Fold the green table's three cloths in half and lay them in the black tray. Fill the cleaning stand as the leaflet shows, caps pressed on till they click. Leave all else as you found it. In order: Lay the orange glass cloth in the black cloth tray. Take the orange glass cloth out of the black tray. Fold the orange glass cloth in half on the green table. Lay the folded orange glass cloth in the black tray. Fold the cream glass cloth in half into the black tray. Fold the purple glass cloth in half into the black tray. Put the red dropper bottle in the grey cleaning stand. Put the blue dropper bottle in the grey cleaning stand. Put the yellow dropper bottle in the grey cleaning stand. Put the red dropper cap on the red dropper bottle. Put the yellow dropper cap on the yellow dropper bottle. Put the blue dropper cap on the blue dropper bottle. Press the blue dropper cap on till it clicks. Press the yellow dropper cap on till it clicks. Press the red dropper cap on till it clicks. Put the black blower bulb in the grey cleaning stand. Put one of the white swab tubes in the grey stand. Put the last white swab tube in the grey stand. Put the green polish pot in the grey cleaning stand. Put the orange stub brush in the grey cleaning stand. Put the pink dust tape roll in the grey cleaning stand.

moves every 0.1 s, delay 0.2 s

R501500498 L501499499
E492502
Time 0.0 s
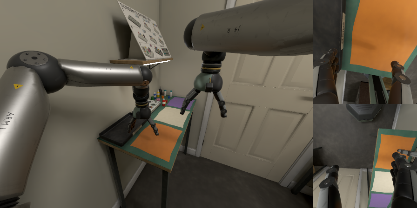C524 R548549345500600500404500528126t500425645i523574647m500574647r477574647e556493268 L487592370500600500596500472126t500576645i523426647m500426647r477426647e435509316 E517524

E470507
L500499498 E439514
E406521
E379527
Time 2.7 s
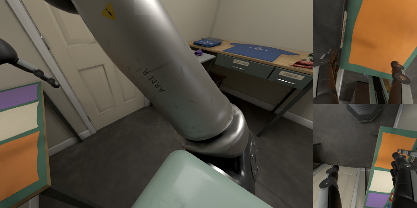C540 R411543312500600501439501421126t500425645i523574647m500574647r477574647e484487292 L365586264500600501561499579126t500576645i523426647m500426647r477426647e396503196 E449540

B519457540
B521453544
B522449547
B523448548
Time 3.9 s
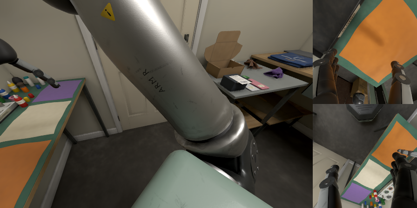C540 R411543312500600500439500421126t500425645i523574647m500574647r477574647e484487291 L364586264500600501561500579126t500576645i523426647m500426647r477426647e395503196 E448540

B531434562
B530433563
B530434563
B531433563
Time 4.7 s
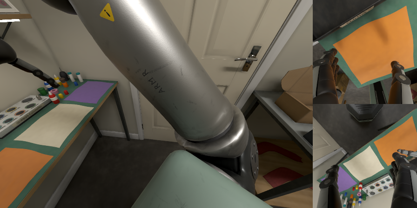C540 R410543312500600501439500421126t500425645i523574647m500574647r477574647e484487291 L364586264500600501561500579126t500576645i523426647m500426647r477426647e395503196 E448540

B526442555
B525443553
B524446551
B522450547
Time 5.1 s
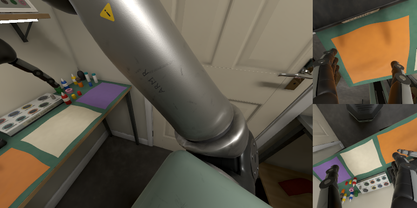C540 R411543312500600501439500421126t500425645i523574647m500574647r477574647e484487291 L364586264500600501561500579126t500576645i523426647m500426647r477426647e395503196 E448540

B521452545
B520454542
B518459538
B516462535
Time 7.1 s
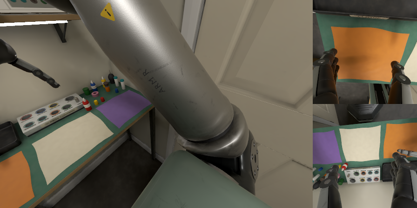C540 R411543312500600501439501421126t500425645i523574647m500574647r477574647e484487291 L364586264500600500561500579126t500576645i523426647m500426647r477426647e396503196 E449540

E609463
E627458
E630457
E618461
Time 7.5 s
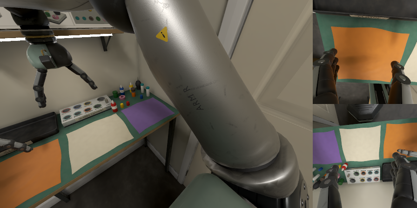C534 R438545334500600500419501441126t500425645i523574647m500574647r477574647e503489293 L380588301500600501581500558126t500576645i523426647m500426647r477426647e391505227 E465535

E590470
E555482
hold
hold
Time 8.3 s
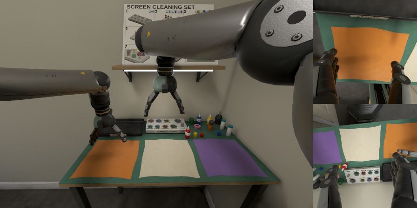C523 R512550352501600500400501499126t500425645i523574647m500574647r477574647e541494281 L445593358500600500600500501126t500576645i523426647m500426647r477426647e411510291 E500523

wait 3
Re503499504 Le501499503
hold
Re507496506 Le500498503
R501501498e509495507 Le499497504
Re509494508 Le499496504
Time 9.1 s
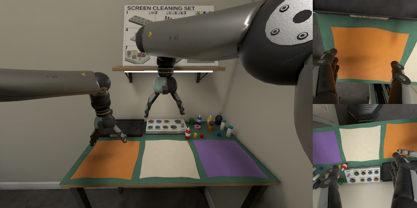C523 R512551352500600500400500499126t500425645i523574647m500574647r477574647e542494282 L445594358500600500600500501126t500576645i523426647m500426647r477426647e411511292 E500523

Re509495508 Le499497504
Re510494507 L501500499e499496504
Re511493508 Le499495504
Re511493509 Le499494505
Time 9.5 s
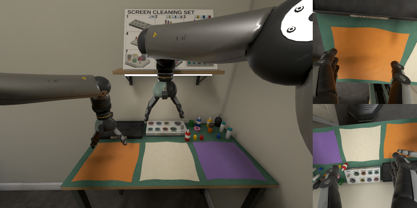C523 R512555352501600500400501499126t500425645i523574647m500574647r477574647e547495284 L445598358500600500600500501126t500576645i523426647m500426647r477426647e410513292 E500523

Re511492509 Le499494505
Re511492509 Le499494505
Re511491509 Le499493505
R501500499e511491510 Le499492505
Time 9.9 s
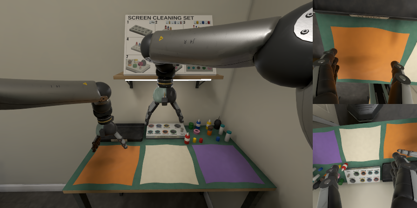C523 R512561352501600500400501499126t500425645i523574647m500574647r477574647e552497287 L445604358500600500600500501126t500576645i523426647m500426647r477426647e409516294 E500523

Re510491510 L501500498e499492506
R502500498e510490510 Le499492506
Re509490510 Le499491506
Re508490510 Le499491506
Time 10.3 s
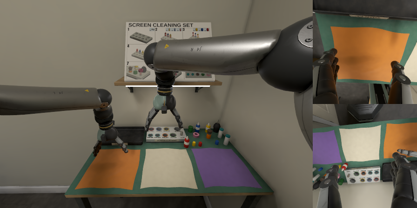C523 R512569352501600500400501499126t500425645i523574647m500574647r477574647e558500291 L446612358500600500600500501126t500576645i523426647m500426647r477426647e408519295 E500523

Re507490509 Le500491506
Re506490509 Le500491506
Re505491509 L501499498e500492506
Re504491509 Le500492506
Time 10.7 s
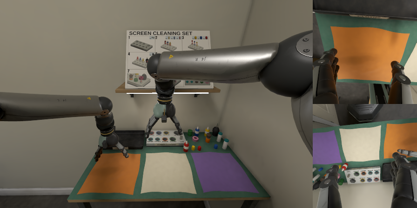C523 R512578352501600500400501499126t500425645i523574647m500574647r477574647e562503294 L445620358500600500600500501126t500576645i523426647m500426647r477426647e407524297 E500523

Re504491509 Le501492506
Re503491509 Le501492506
Re503491509 Le502492506
Re503491508 Le502491506
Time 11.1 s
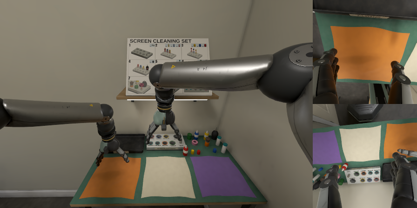C523 R512586352501600500400501499126t500425645i523574647m500574647r477574647e565507298 L445629358500600500600500501126t500576645i523426647m500426647r477426647e407528299 E500523

R501500498e502492508 Le502492506
Re501492508 Le502493506
Re501492508 Le502493506
Re501491507 Le503492506
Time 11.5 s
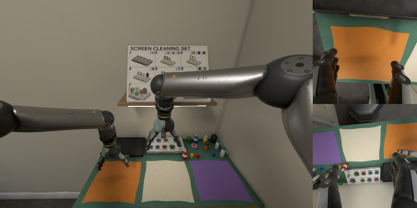C523 R512595352500600500400500499126t500425645i523574647m500574647r477574647e567511301 L445638358500600500600500501126t500576645i523426647m500426647r477426647e407533301 E500523

Re500491507 Le503492506
Re500492507 L501498498e503492505
Re500493507 Le503493505
Re499492507 Le503493505
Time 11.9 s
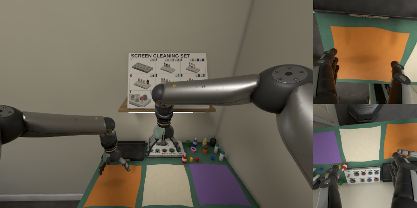C523 R512604351500600500400500499126t500425645i523574647m500574647r477574647e569515303 L445646358500600500600500501126t500576645i523426647m500426647r477426647e408537303 E500523

Re499492507 Le504494506
Re499492507 Le504493505
Re499492507 Le504493505
Re498492507 Le505493505
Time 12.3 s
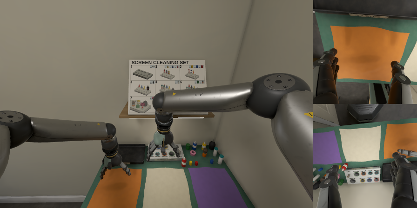C523 R512612351500600500400500499126t500425645i523574647m500574647r477574647e569520306 L445655358500600500600500501126t500576645i523426647m500426647r477426647e408543305 E500523

Re498492506 Le505493505
Re498493506 Le505494505
Re498493506 Le505494504
Re497493506 Le505494504
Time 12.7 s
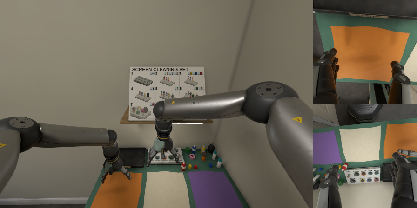C523 R512621351500600500400500498126t500425645i523574647m500574647r477574647e569524308 L445664358500600500600500501126t500576645i523426647m500426647r477426647e410548307 E500523

R501499498e497493505 L501498499e505495504
Re497493505 Le506495504
Re497494505 Le506495504
Re496494505 Le506495503
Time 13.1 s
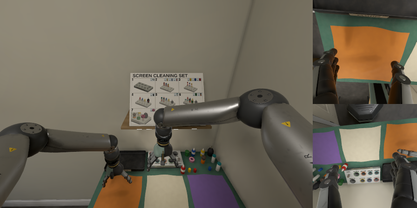C523 R512630351500600500400500499126t500425645i523574647m500574647r477574647e569529310 L445672358500600500600500501126t500576645i523426647m500426647r477426647e411554308 E500523

Re496495504 Le506496503
Re497496504 Le505497502
Re497497503 Le504498502
R501498499e497497503 Le505498502
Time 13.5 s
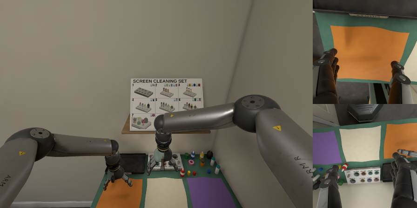C523 R512638351500600500400500499126t500425645i523574647m500574647r477574647e568533312 L445680358500600500600500501126t500576645i523426647m500426647r477426647e413558309 E500523

Re497499503 L500498498
Re497499502 Le504499501
R501499498e496499502 Le504499501
hold
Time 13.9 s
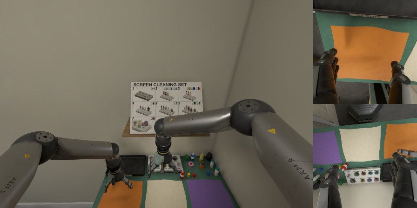C523 R512642351500600500400500499126t500425645i523574647m500574647r477574647e568536313 L445685357500600500600500501126t500576645i523426647m500426647r477426647e414562310 E500523

Re497500502 L501498499e504500501
Le504502502
hold
hold
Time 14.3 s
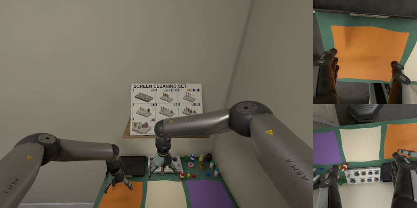C523 R512645351500600500400500499126t500425645i523574647m500574647r477574647e568538314 L445687358500600500600500501126t500576645i523426647m500426647r477426647e415564310 E500523

hold
L499498498500496500500t500499500i500501500m500501500r500501500
L498499497500491500500t500495500i500505500m500505500r500505500e494510497
L496501496500487500500t500492500i500508500m500508500r500508500e489516494
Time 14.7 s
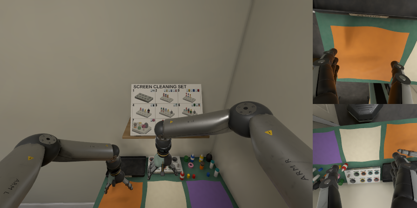C523 R512645351500600500400500499126t500425645i523574647m500574647r477574647e568538314 L445688357500600500600500502126t500576645i523426647m500426647r477426647e415564310 E500523

L494501496500484500500t500490500i500510500m500510500r500510500e488517493
L494501496501482500500t500490500i500510500m500510500r500510500e491511495
L494501495500482500500t500491500i500510500m500510500r500510500e494507496
L495501495500483500500t500493500i500511500m500511500r500511500
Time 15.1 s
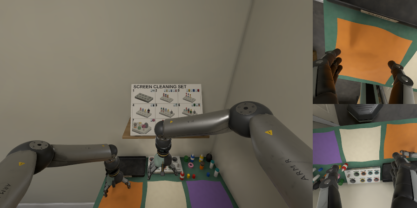C523 R512645351500600500400500499126t500425645i523574647m500574647r477574647e568538314 L443688356500600500597500523113t500567645i523436647m500436647r477436647e410569308 E500523

L494501495500482500500t500494500i500511500m500511500r500511500
L495501495500483500500t500494500i500511500m500511500r500511500
L495500496500483500500t500493500i500511500m500511500r500511500
L494501495500483501500t500492499i500511500m500511500r500511500
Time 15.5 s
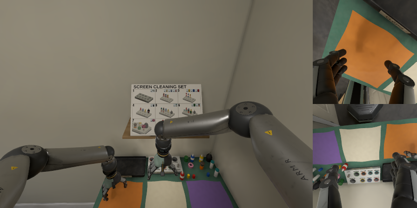C523 R512645351500600500400500499126t500425645i523574647m500574647r477574647e568538314 L440689355500600500587499549092t500558646i523449647m500449647r477449647e406571306 E500523

L495501495500483501500t500491499i500512500m500512500r500512500
L495501495500482500500t500490500i500512500m500512500r500512500
L495500496500483500500t500490500i500505500m500505500r500505500
L494501495500483500500t500490500i500505500m500505500r500505500
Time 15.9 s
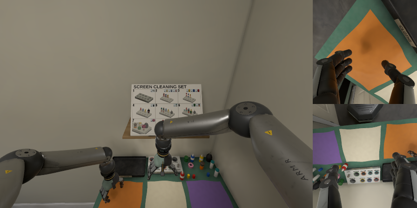C523 R512645351500600500400500499126t500425645i523574647m500574647r477574647e568538314 L438690353500600500571500570070t500550645i523462647m500462647r477462647e404573304 E500523

L494501495500482500500t500490500
L494501495500482500500t500490500
L495501496500483500500t500496499i500503499m500503499r500503499
L495500496500483500500t500488497i500508498m500508498r500508498
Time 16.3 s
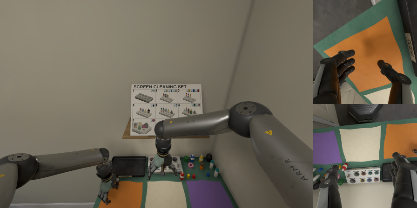C523 R512645351500600500400500499126t500425645i523574647m500574647r477574647e568538314 L435691351500600500550500587054t500539645i523468647m500468647r477468647e400576301 E500523

L495501495500483501500t500498500i500501500m500501500r500501500
L495501495500483501500t500497500i500501500m500501500r500501500
L494501495500483500500t500501501i500496501m500496501r500496501
L495500496500484500500
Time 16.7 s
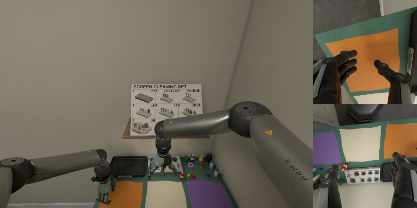C523 R512645351500600500400500499126t500425645i523574647m500574647r477574647e568538314 L432692350499600500525500597042t500532644i523472646m500472646r477472646e398578299 E500523

L496501496500486500500
L497500497500489500500i500499500m500499500r500499500
L498499497500493500500
hold
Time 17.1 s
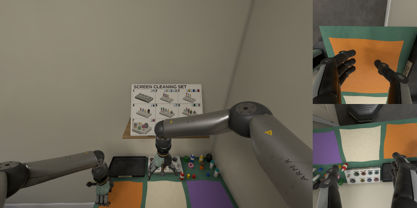C523 R512645351500600500400500499126t500425645i523574647m500574647r477574647e568538314 L430693348500600500502500600046t500533645i523469647m500469647r477469647e396579297 E500523

L500499499500499500500
L501499499
hold
hold
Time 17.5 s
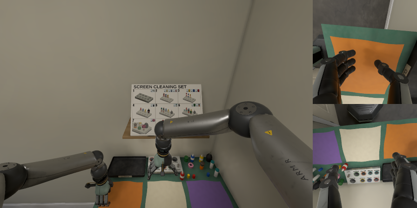C523 R512645351500600500400500499126t500425645i523574647m500574647r477574647e568538314 L429693348500600500497500600046t500533645i523469647m500469647r477469647e395580296 E500523

hold
L501498498
hold
L501498499
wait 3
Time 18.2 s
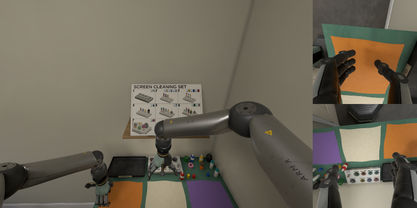C523 R512645351500600500400500499126t500425645i523574647m500574647r477574647e568538314 L429693348500600500498500600046t500533645i523469647m500469647r477469647e395580296 E500523

hold
R499502498
R495507496501500501500
R491512494502499502500e500517504
R488516493503499504500e504524505
R486520491504500505500e506525504
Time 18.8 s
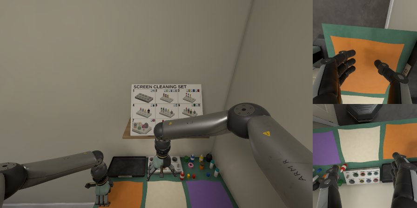C523 R510648351499600501400499498126t500425645i523574647m500574647r477574647e567539314 L429693348500600500498500600046t500533645i523469647m500469647r477469647e395580296 E500523

R483522489505501506500e506530504 Le503498503
R480523488506502507500e507536503
R478522487507502507500e508540502 Le504499503
R477521487507504508500e509545500
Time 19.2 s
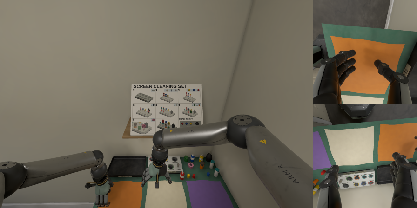C523 R503656347492599507400492498126t500425645i523574647m500574647r477574647e570549316 L429692348500600500497500600046t500533645i523469647m500469647r477469647e395579297 E500523

R478518489508506509500e511545497
R481518489509507509500e511547494
R484513492509510509500e513547491 L501498499
R489509494509512509500e514548487
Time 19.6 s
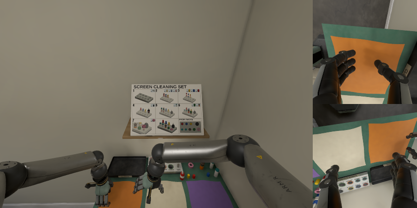C523 R492666342480596519402479504126t500425645i523574647m500574647r477574647e574568316 L429693348500600500498500600046t500533645i523469647m500469647r477469647e395579297 E500523

R496507496510513508500e515548483
R502505498510515507500e514547480
R508504500509516505500e513544478
R514503501509516504500e512540476
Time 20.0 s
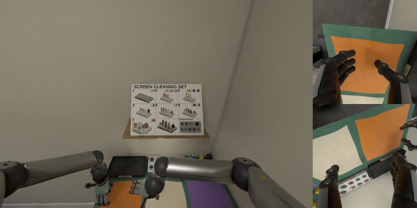C523 R488670341474590536408466518126t500425645i523574647m500574647r477574647e580589311 L429693348500600500498500600046t500533645i523469647m500469647r477469647e395579297 E500523

R520502501509517503500e513535476
R524501500508517501500e512531477
R525501500507515500500e510527477
R526501499506514499500e509523478
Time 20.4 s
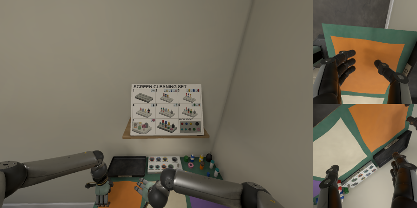C523 R495671343481583553417458536126t500425645i523574647m500574647r477574647e586607301 L429693348500600500498500600046t500533645i523469647m500469647r477469647e395579297 E500523

R525501499505512499500e508518481
R521500498504510499500e506513485
R518500498504508498500e504509489
R513499498503506498500e502505493
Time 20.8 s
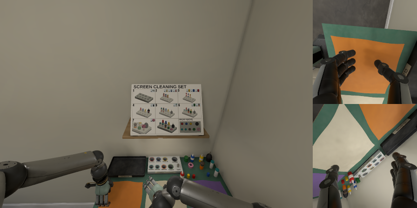C523 R506672343493579561425455548126t500425645i523574647m500574647r477574647e590617291 L429693348500600500498500600046t500533645i523469647m500469647r477469647e395579297 E500523

R506499499e501502497
R502499499
hold
hold
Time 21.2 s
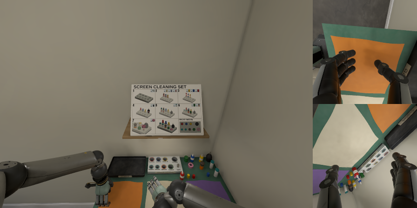C523 R510672343498577564428455552126t500425645i523574647m500574647r477574647e591621287 L429693348500600500498500600046t500533645i523469647m500469647r477469647e395579297 E500523

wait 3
R501498498
hold
R500498498
hold
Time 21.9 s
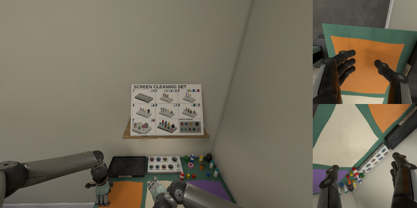C523 R510672343498577564428455552126t500425645i523574647m500574647r477574647e592621286 L429693348500600500498500600046t500533645i523469647m500469647r477469647e395579297 E500523

hold
hold
R498497500500501501500
R491494502501503503500
R484491503501505505500e486511494
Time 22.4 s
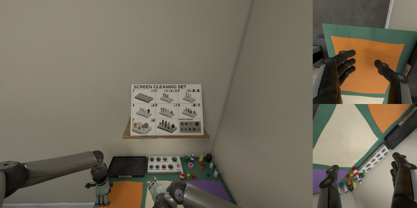C523 R510672343498577564428455552126t500425645i523574647m500574647r477574647e591622286 L429693348500600500498500600046t500533645i523469647m500469647r477469647e395579297 E500523

R480488504499508507500e480520486
R480487505498511508500e475522481
R485488505496514509500e471522479
R494493502492517509500e468523474
